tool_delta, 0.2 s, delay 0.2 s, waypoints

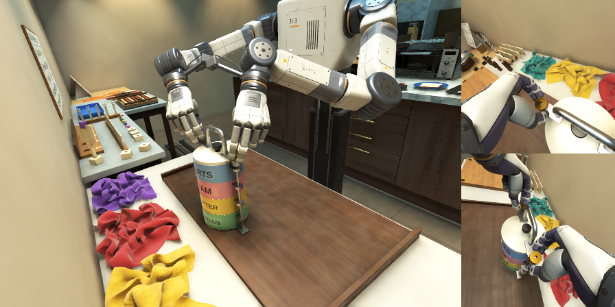R -110 240 636, 28 96 0, -1 0 -100, 28, tips 16 26 125, 24 68 125, 6 68 126, -10 40 65, -22 40 57. L -12 239 502, -28 96 0, 1 0 100, 28, tips 18 -25 124, 24 -68 125, 6 -68 125, -10 -40 58, -22 -40 53. Base. Camera 488, -4 43 90, 99 10 0

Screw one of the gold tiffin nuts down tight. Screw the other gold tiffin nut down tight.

R500499500500500500499t500500500i500500500m500500500r500500501l501500501 L500501500499500501499t498500500i501500501m500500501r500500504l500500502 B500500500
